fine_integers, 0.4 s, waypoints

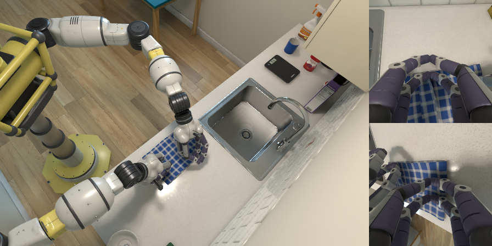R 837 -67 939, 27 45 -85, -43 -73 -53, 0, tips 30 -8 233, 29 10 234, -29 9 233, -29 -9 233. L 995 33 964, 46 -41 -79, -62 -78 5, 0, tips 30 6 233, 29 -12 233, -29 -9 233, -29 9 233. Camera 961 -421 2160, -6 47 -88, 96 28 8
83690,-6714,93885,-25064,6814,-2009,0,2970,-775,23350,2948,1017,23383,-2948,875,23302,-2948,-940,23286,99459,3282,96394,26016,-8788,8731,0,2976,632,23284,2948,-1173,23312,-2948,-853,23328,-2948,943,23310

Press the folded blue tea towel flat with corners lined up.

83701,-6695,93837,-25058,6816,-1995,0,2969,2893,21222,2948,-4306,19967,-2948,-3991,20134,-2948,3883,20180,99613,3562,96449,26024,-8782,8739,37,2976,-2860,21181,2948,3829,20111,-2948,4317,20013,-2948,-4179,19998
